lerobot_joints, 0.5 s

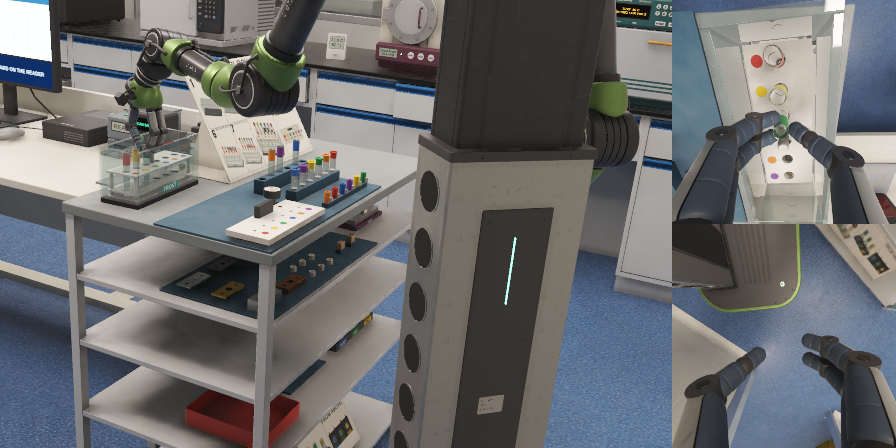R joints 1 -26 85 -1 -99 -1, 151 -223 713, 0 0 -100, 100 0 0, 39, tips 0 -29 145, 12 28 147, -12 28 147. L joints 23 24 77 -11 -65 -164, 614 475 974, -5 0 -100, 79 62 -4, 9, tips 0 13 145, 12 -13 147, -12 -13 147. Torso joints 758. Base. Camera -1176 649 1435, 89 -32 -33, -31 -95 7
{"right_j1.pos": 0.9, "right_j2.pos": -26.1, "right_j3.pos": 84.7, "right_j4.pos": -0.7, "right_j5.pos": -98.5, "right_j6.pos": -0.8, "right_grip.pos": 31, "right_thumb_x.pos": 0.0, "right_thumb_y.pos": -28.9, "right_thumb_z.pos": 145.2, "right_index_x.pos": 11.5, "right_index_y.pos": 27.6, "right_index_z.pos": 146.7, "right_middle_x.pos": -11.5, "right_middle_y.pos": 27.6, "right_middle_z.pos": 146.7, "left_j1.pos": 23.4, "left_j2.pos": 24.0, "left_j3.pos": 76.9, "left_j4.pos": -11.2, "left_j5.pos": -64.7, "left_j6.pos": -164.3, "left_grip.pos": 7, "left_thumb_x.pos": 0.0, "left_thumb_y.pos": 13.3, "left_thumb_z.pos": 145.4, "left_index_x.pos": 11.5, "left_index_y.pos": -12.6, "left_index_z.pos": 146.7, "left_middle_x.pos": -11.5, "left_middle_y.pos": -13.2, "left_middle_z.pos": 146.6, "t1.pos": 758.1, "forward.pos": 0.0, "left.pos": 0.0, "turn_left.pos": 0.0}

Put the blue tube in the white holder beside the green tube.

{"right_j1.pos": 0.9, "right_j2.pos": -26.1, "right_j3.pos": 84.7, "right_j4.pos": -0.7, "right_j5.pos": -98.5, "right_j6.pos": -0.8, "right_grip.pos": 31, "right_thumb_x.pos": 0.0, "right_thumb_y.pos": -28.7, "right_thumb_z.pos": 145.5, "right_index_x.pos": 11.5, "right_index_y.pos": 27.6, "right_index_z.pos": 146.7, "right_middle_x.pos": -11.5, "right_middle_y.pos": 27.6, "right_middle_z.pos": 146.7, "left_j1.pos": 17.1, "left_j2.pos": 23.7, "left_j3.pos": 85.1, "left_j4.pos": -16.2, "left_j5.pos": -73.9, "left_j6.pos": -156.5, "left_grip.pos": 16, "left_thumb_x.pos": 0.0, "left_thumb_y.pos": 18.3, "left_thumb_z.pos": 145.4, "left_index_x.pos": 11.5, "left_index_y.pos": -18.6, "left_index_z.pos": 146.7, "left_middle_x.pos": -11.5, "left_middle_y.pos": -19.2, "left_middle_z.pos": 146.6, "t1.pos": 758.1, "forward.pos": 0.1, "left.pos": 0.0, "turn_left.pos": 0.0}
